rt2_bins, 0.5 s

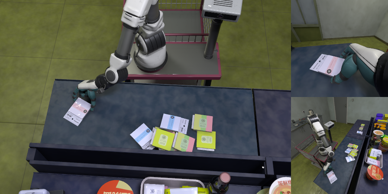R 601 -390 14, 44 -26 -86, -50 -87 0, 54, tips 16 0 124, 15 93 126, 6 45 63, -10 43 56. Camera 1246 -87 1306, -46 -2 -89, -2 100 -2

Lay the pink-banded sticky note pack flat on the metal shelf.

0 117 137 177 128 128 128 89 128 125 128 128 132 128 128 126 136 128 126 135
